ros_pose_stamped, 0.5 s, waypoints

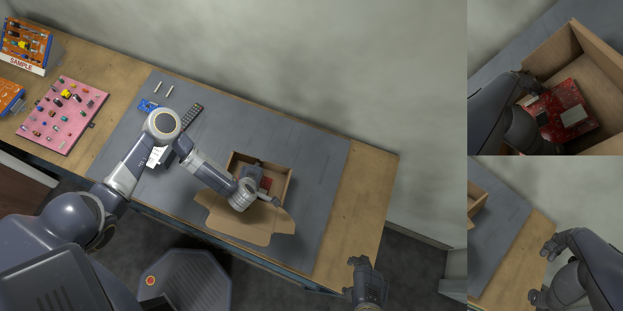R 483 -289 1133, 12 6 -99, 90 42 14, 52, tips 15 13 125, 24 80 125, 7 80 125, -10 41 66, -22 39 60. L 531 97 892, 0 0 -100, -87 -49 0, 80, tips 13 0 124, 23 -95 126, 7 -96 125, -10 -43 56, -22 -42 51. Base. Camera 260 -92 1949, 25 28 -93, 75 -66 0
right_pose: {position: {x: 0.4827, y: -0.2891, z: 1.1331}, orientation: {x: 0.534, y: 0.843, z: 0.057, w: 0.036}}
right_gripper: {position: 0.0522}
right_thumb: {thumb_x: 0.0154, thumb_y: 0.0130, thumb_z: 0.1246}
right_index: {index_x: 0.0239, index_y: 0.0803, index_z: 0.1252}
right_middle: {middle_x: 0.0067, middle_y: 0.0801, middle_z: 0.1248}
right_ring: {ring_x: -0.0104, ring_y: 0.0407, ring_z: 0.0660}
right_little: {little_x: -0.0218, little_y: 0.0391, little_z: 0.0596}
left_pose: {position: {x: 0.5306, y: 0.0973, z: 0.8924}, orientation: {x: -0.864, y: 0.503, z: -0.001, w: 0.001}}
left_gripper: {position: 0.0800}
left_thumb: {thumb_x: 0.0134, thumb_y: -0.0004, thumb_z: 0.1244}
left_index: {index_x: 0.0234, index_y: -0.0951, index_z: 0.1256}
left_middle: {middle_x: 0.0067, middle_y: -0.0957, middle_z: 0.1254}
left_ring: {ring_x: -0.0102, ring_y: -0.0428, ring_z: 0.0559}
left_little: {little_x: -0.0220, little_y: -0.0415, little_z: 0.0506}
base: {forward: 0.0000, left: 0.0000, turn_left: 0.000}

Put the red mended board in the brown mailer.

right_pose: {position: {x: 0.4826, y: -0.2890, z: 1.1331}, orientation: {x: 0.534, y: 0.843, z: 0.057, w: 0.037}}
right_gripper: {position: 0.0520}
right_thumb: {thumb_x: 0.0156, thumb_y: 0.0128, thumb_z: 0.1242}
right_index: {index_x: 0.0238, index_y: 0.0807, index_z: 0.1250}
right_middle: {middle_x: 0.0067, middle_y: 0.0803, middle_z: 0.1248}
right_ring: {ring_x: -0.0104, ring_y: 0.0406, ring_z: 0.0660}
right_little: {little_x: -0.0215, little_y: 0.0391, little_z: 0.0597}
left_pose: {position: {x: 0.5312, y: 0.0986, z: 0.8928}, orientation: {x: -0.864, y: 0.503, z: -0.001, w: 0.001}}
left_gripper: {position: 0.0656}
left_thumb: {thumb_x: 0.0150, thumb_y: -0.0047, thumb_z: 0.1250}
left_index: {index_x: 0.0234, index_y: -0.0921, index_z: 0.1261}
left_middle: {middle_x: 0.0066, middle_y: -0.0930, middle_z: 0.1254}
left_ring: {ring_x: -0.0104, ring_y: -0.0430, ring_z: 0.0558}
left_little: {little_x: -0.0214, little_y: -0.0411, little_z: 0.0507}
base: {forward: 0.0000, left: -0.0001, turn_left: 0.000}
